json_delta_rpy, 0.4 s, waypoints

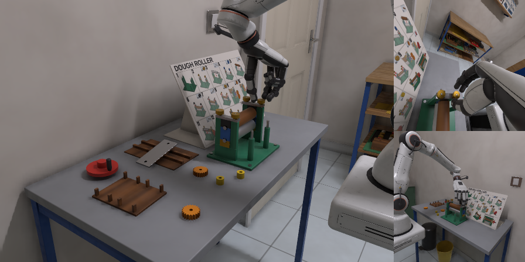R 514 -133 176, 1 0 -100, -45 -89 0, 30, tips 21 41 176, 34 92 178, 9 93 178, -14 57 94, -31 56 84. Base. Camera 51 882 496, 54 -76 -38, -81 -58 1

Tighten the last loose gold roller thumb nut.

{"arm": {"position": {"x": 0.1, "y": -0.3, "z": -4.7}, "rotation": {"roll": 0.0, "pitch": 0.2, "yaw": -0.1}, "thumb": {"thumb_x": 0.3, "thumb_y": -0.6, "thumb_z": -0.1}, "index": {"index_x": 0.0, "index_y": -0.4, "index_z": -0.2}, "middle": {"middle_x": 0.0, "middle_y": -0.2, "middle_z": 0.0}, "ring": {"ring_x": -0.2, "ring_y": 0.2, "ring_z": -0.5}, "little": {"little_x": 0.0, "little_y": 0.5, "little_z": -0.4}}}
